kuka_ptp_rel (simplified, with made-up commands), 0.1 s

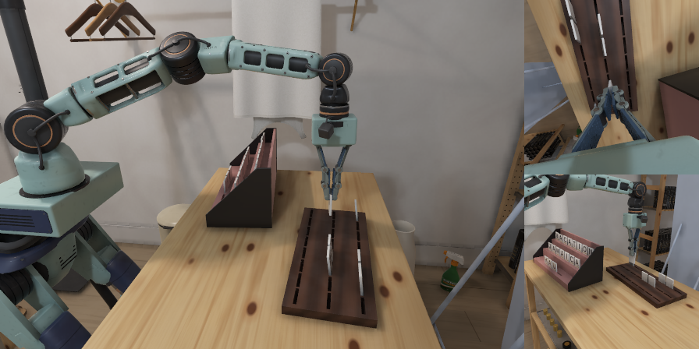R joints -29 66 -56 50 47 81 77, 690 87 136, 1 -4 -100, -100 -3 -1, 4. Torso joints 334. Base. Camera 647 -647 482, -15 91 -38, 99 15 -3

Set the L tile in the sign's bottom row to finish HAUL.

PTP_REL {A1 -2.31, A2 -2.80, A3 -1.01, A4 3.27, A5 -0.64, A6 0.54, A7 -6.55}
GRIP(0.0)
